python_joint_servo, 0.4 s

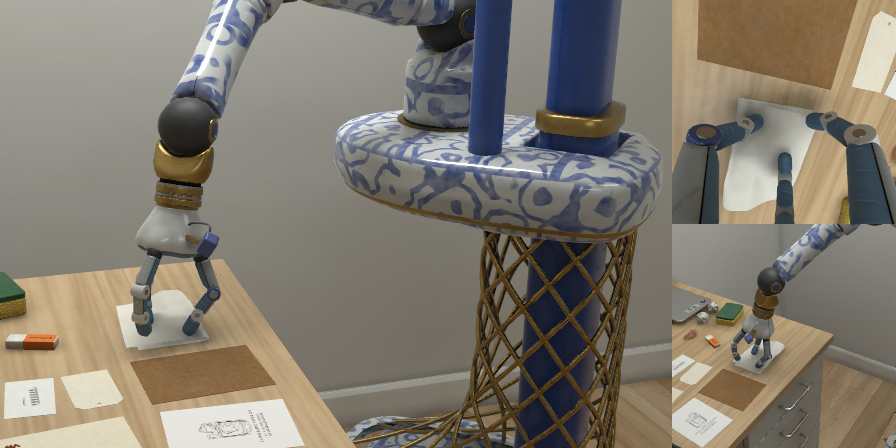R joints -59 69 32 69 -43 37 69, 201 633 780, 1 27 -96, 86 49 15, 56, tips 0 -35 146, 32 18 147, -31 19 147. Torso joints 538. Camera -562 1726 1362, 41 -86 -32, -90 -44 2
arm.servo_j([-1.024, 1.196, 0.566, 1.201, -0.743, 0.654, 1.207])
arm.gripper.move(0.056)
arm.move_thumb(0.000, -0.035, 0.146)
arm.move_index(0.032, 0.018, 0.147)
arm.move_middle(-0.031, 0.019, 0.147)
torso.move(0.538)

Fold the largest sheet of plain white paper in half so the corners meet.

arm.servo_j([-1.038, 1.103, 0.501, 1.402, -0.770, 0.538, 1.319])
arm.gripper.move(0.062)
arm.move_thumb(0.000, -0.042, 0.148)
arm.move_index(0.032, 0.019, 0.146)
arm.move_middle(-0.033, 0.018, 0.147)
